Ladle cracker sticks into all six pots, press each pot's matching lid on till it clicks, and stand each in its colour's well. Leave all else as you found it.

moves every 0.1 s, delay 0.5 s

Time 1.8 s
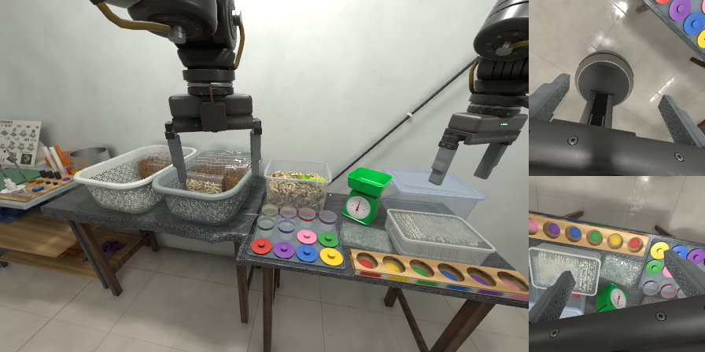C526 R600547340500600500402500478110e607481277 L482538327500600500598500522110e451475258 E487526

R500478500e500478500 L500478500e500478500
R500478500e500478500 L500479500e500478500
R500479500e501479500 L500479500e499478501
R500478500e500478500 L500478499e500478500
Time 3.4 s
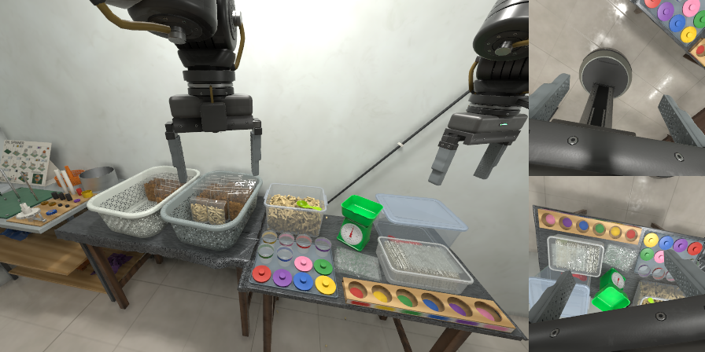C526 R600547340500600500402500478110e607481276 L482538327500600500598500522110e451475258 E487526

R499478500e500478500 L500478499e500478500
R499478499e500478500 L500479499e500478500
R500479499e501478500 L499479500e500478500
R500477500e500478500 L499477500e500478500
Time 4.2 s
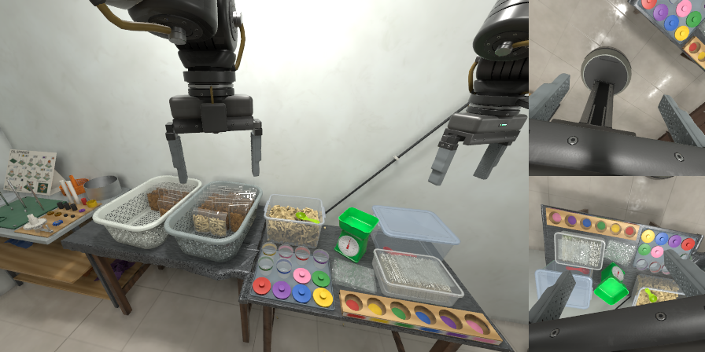C526 R600547340500600500402500478110e607481276 L482539327500600500598500522110e451475258 E487526

R499477500e500477500 L500477499e500477500
R500478499e500478500 L499478500e500478500
R500479500e501479500 L499479500e500478500
R500481500e503480500 L500482500e499478501
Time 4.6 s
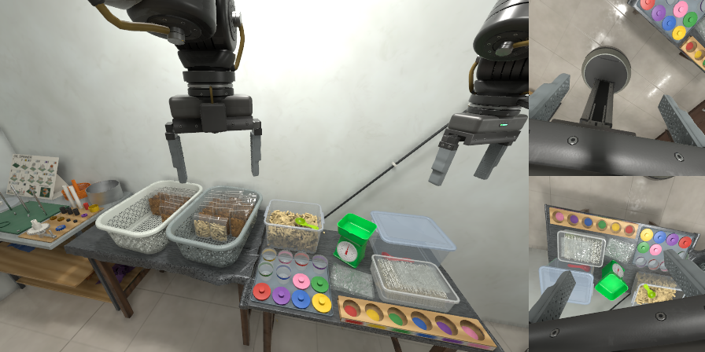C526 R600547340500600500402500478110e607481276 L482539327500600500598500522110e451475258 E487526

R500485500e505482500 L500485500e498479502
R500489500e503486500 L500489500e499485501
R500492500e501491500 L500492500e500491500
R500495500 L500495500
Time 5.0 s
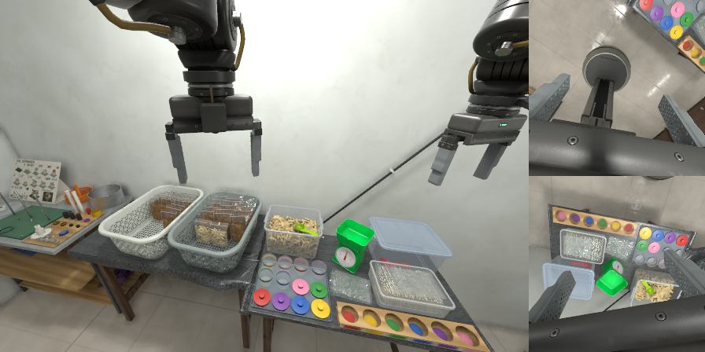C526 R600547340500600500402500478110e607481276 L482538327500600500597500522110e451475258 E487526

hold
hold
hold
B501500500
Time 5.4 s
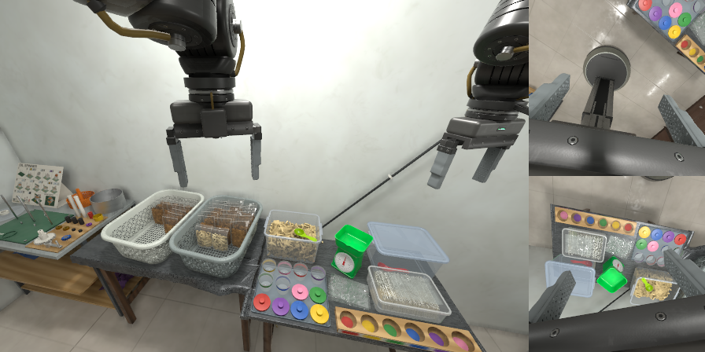C526 R600549340500600500402500478110e608483277 L482541327500600500598500522110e450476259 E487526

B507500498
B517500495
B529500491
B539500488
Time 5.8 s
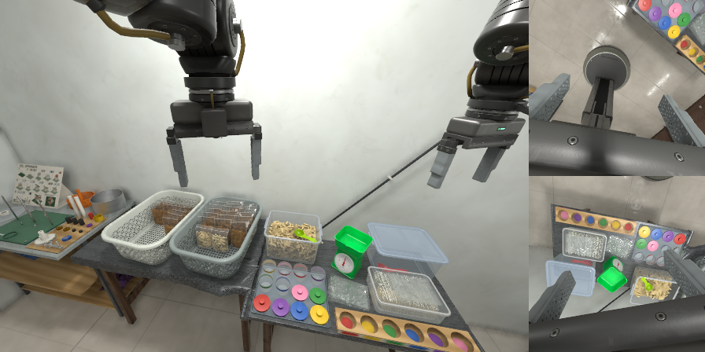C526 R600549340500600500402500478110e608483277 L482540327500600500598500522110e450476258 E487526

B549499485
B556499482
B563499481
B566499481
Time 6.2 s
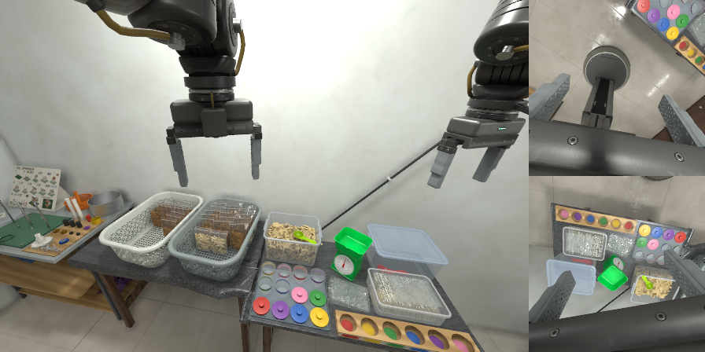C526 R600548340500600501402500478110e608483279 L482540327500600501598500522110e450476261 E487526

B567499480
B567499480
R500500500 B563499481
R500500500 B559499482
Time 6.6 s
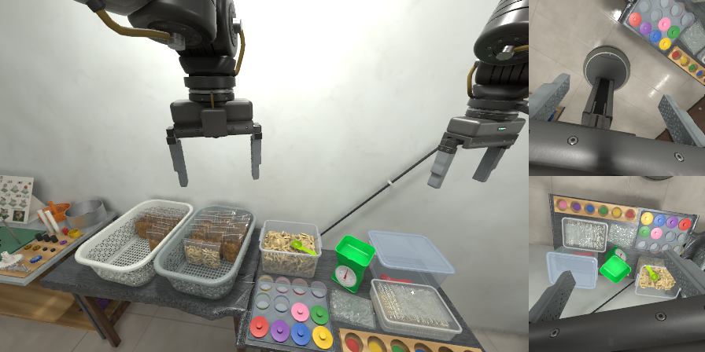C526 R600549340500600500402500478110e609483274 L482540327500600500598500522110e451476254 E487526

B551499485
B543499487
B532499491
B521500495
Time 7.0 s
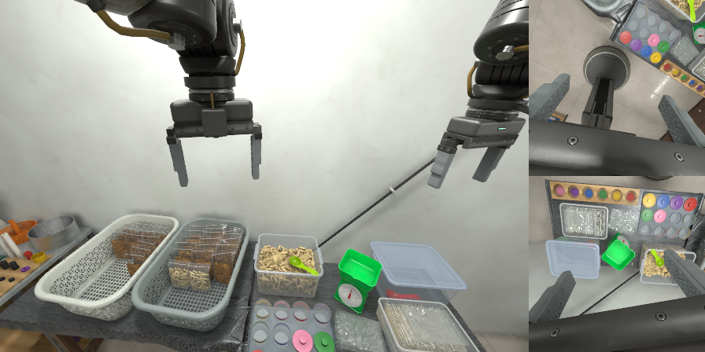C526 R600549340500600500402500478110e608483276 L482540327500600500598500522110e450476258 E487526

B509500499
hold
hold
hold
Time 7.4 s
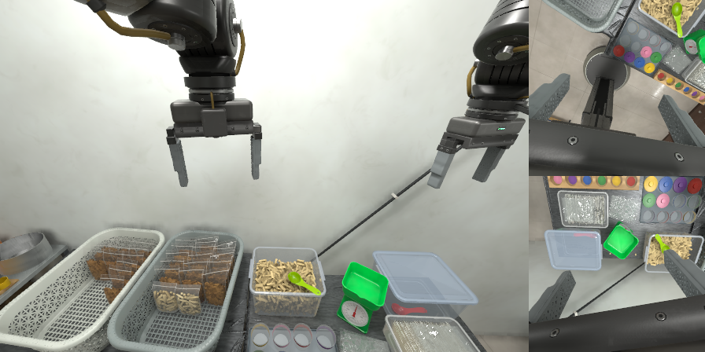C527 R600549340500600500402500478110e608483274 L482540327500600499598500522110e450476256 E487526

R500500500
hold
hold
hold
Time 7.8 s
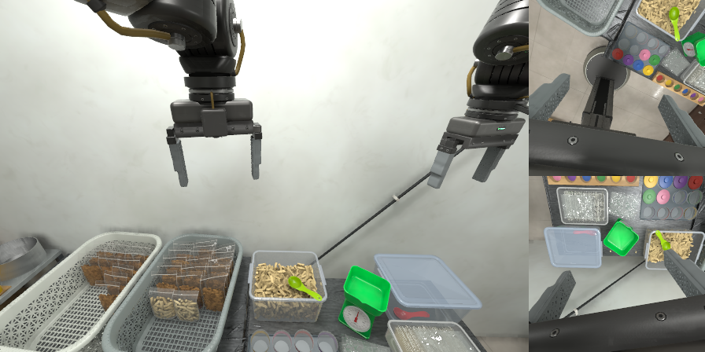C526 R600549340500600500402500478110e608483277 L482540327500600500598500522110e450476259 E487526

hold
hold
hold
E495507
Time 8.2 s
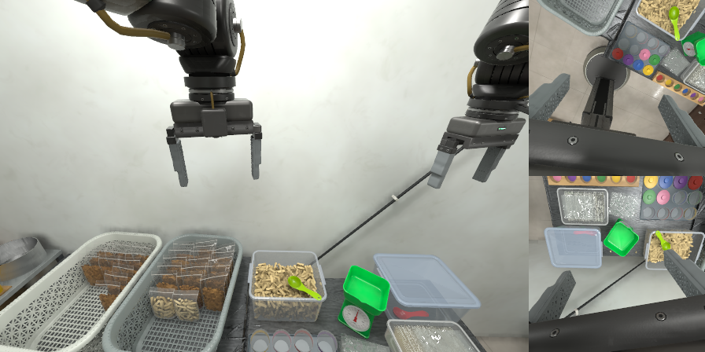C526 R600549340500600500402500478110e608483276 L482540327500600500598500522110e450476258 E487526

E481529
E461560
E444584
E440591
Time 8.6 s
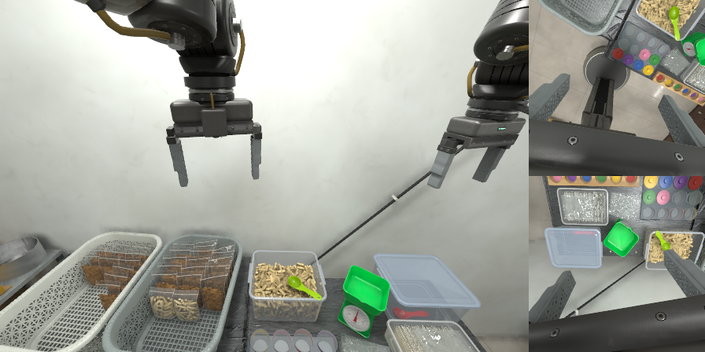C526 R600548340500600500402500478110e608483277 L482540327500600500598500522110e450476259 E487526

E451573
hold
hold
hold
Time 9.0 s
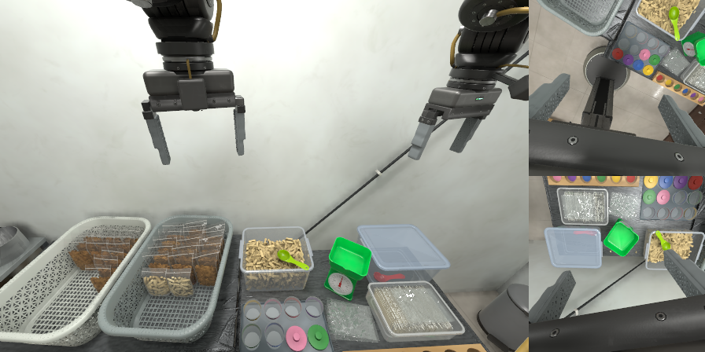C538 R585544353500600500406500466110e601478291 L469536325500600500594500534110e447472253 E480537

hold
hold
hold
hold
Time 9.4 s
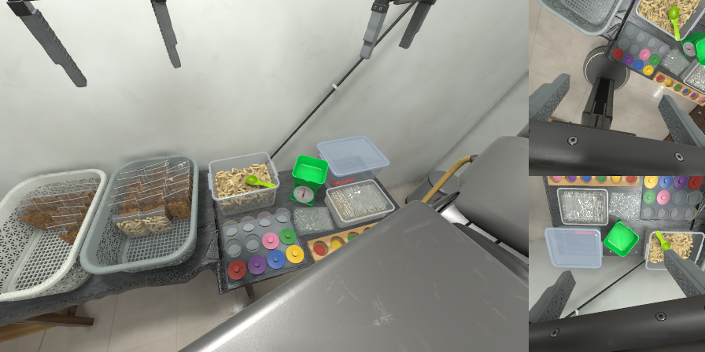C552 R563539368500600500413500450110e589473310 L454531321500600500587500550110e443466246 E470552

hold
R502501500500499500500
R507504499500497501500
R512507497499494502500
R518510496499491504500
R522514495499488505500
R525519493499485505500
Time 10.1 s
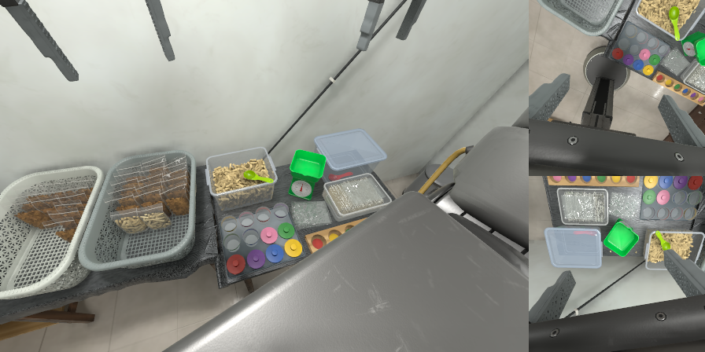C552 R563539369500600500413500450110e589473310 L453531321500600500587500550110e443466246 E470552

R526525491499482506500
R525530489499479508500
R522536488499476510500
R518542486500473511500
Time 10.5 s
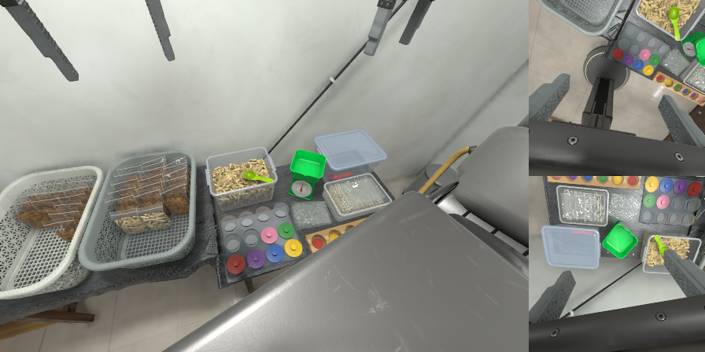C552 R568542367496600499419496442110e597476309 L453531321500600500587500550110e443466246 E470552

R512547484501469513500e542544499
R504551482503466515500e541550501
R496555483505463516500e537555503
R489558487508462517500e531559506
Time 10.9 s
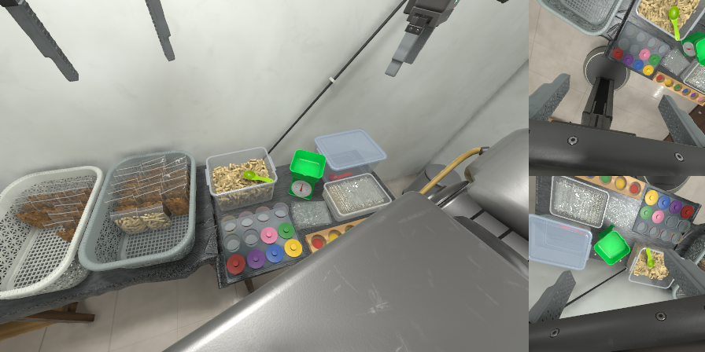C552 R579555363485599494442487420110e612486307 L453531321500600500587500550110e443466246 E470552

R484563495513462516500e526564509
R481564505517466514500e519565512
R477563512519469512500e510563516
R470561516520470510500e501561521
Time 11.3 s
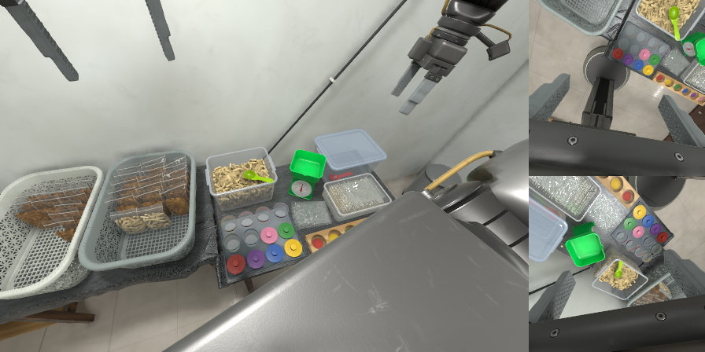C552 R582576356469594487489483402110e628506307 L453531321500600500587500550110e443466246 E470552

R460559517522468508500e493556526
R451553517524467506500
R445547515524467504500e479544532 Le500500500
R441540513525466502500e473537535
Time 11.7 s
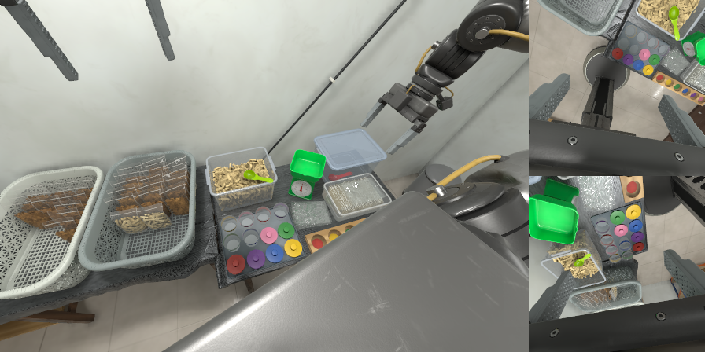C552 R574602357456589488539507408110e637532312 L453531321500600500587500550110e443466246 E470552

R437533513527464500500e466529538
R438527512527464499500e462522538
R442519511527465497500e460513536
R445513511527466496500e459505534
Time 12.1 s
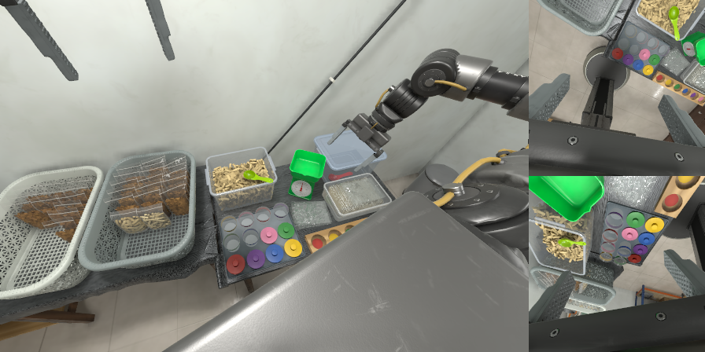C552 R556624363452587494572536441110e631553323 L453530321500600500587500550110e443466246 E470552

R451508510526468494500e459499531
R456504510525470493500e460494528
R461500510525471493500e461491524
R467497511524474493500e464486520
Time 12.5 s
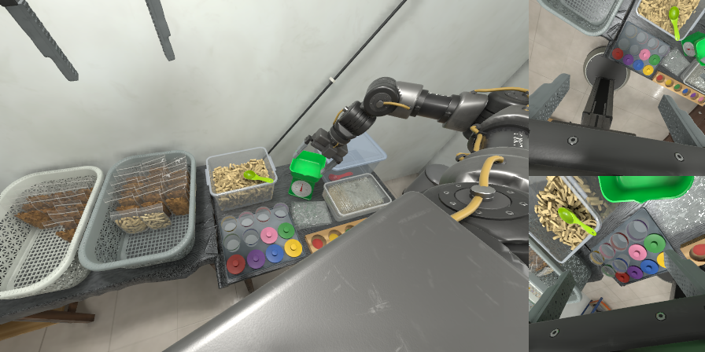C552 R534635368453588501588547493110e616563339 L453530321500600500587500550110e443466246 E470552

R472496511521477492500e467487517
R477494510519480492500e471486514
R482493509517483493500e475485510
R486494508514486494500e481487508
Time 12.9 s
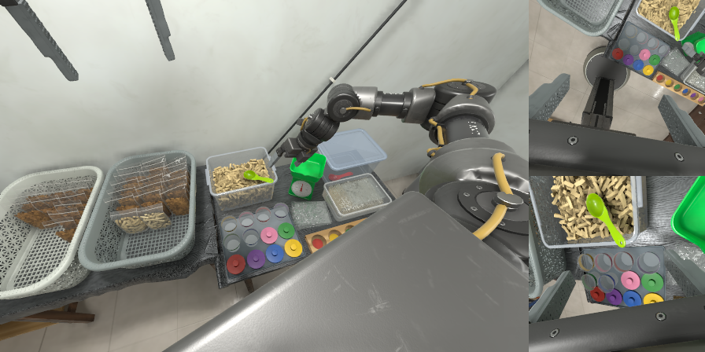C552 R512638373458590515580529553110e600561351 L453530321500600500587500550110e443466246 E470552

R490495507511489495500e484489505
R493496505508492496500e488491504
R496497503505496498500
R498498501502498499500
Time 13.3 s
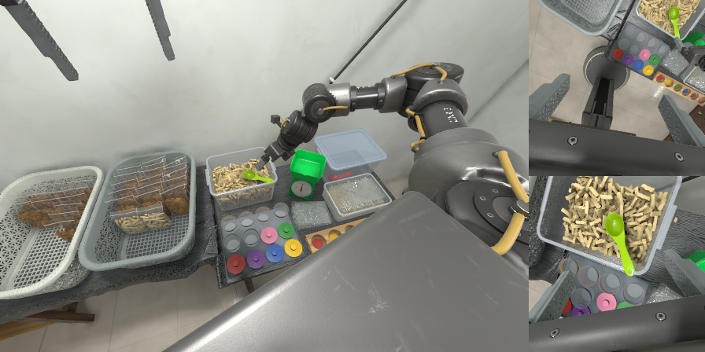C552 R503637377461589526564505577110e588556357 L453531321500600500587500550110e443466246 E470552

hold
hold
hold
R500507500500501500460
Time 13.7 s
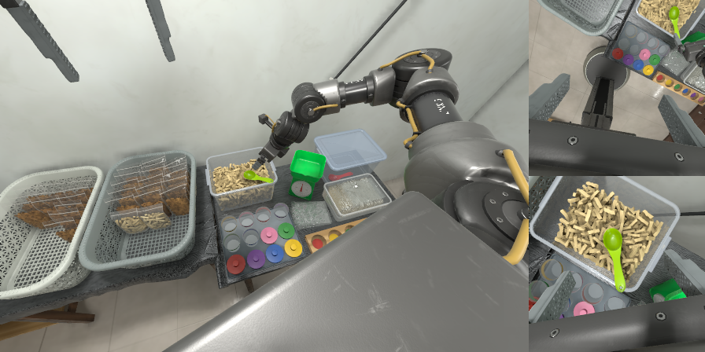C552 R499635379463587533552489585110e583552359 L453530321500600500587500550110e443467246 E470552

R500515500500501500460
R500528499500500500460
R500538499500500500460
R500544500500500500460
